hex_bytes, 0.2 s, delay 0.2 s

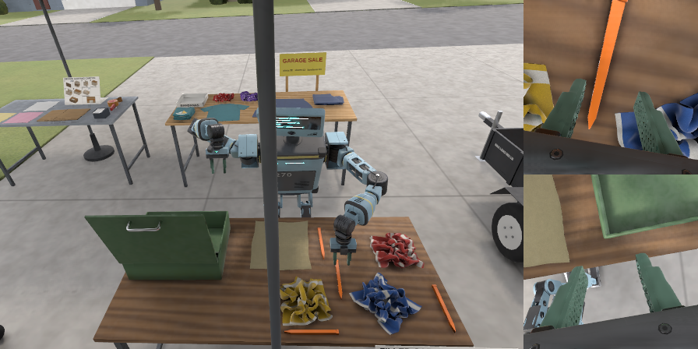R -263 895 1374, 0 95 -30, -100 0 1, 50. L 316 1174 992, 1 99 -14, 100 -2 -9, 50. Base. Camera 1265, -3 56 83, 100 5 0

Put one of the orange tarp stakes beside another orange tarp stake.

8008008008008008008BD7FA7FE80B80380A7FD8BA800800800
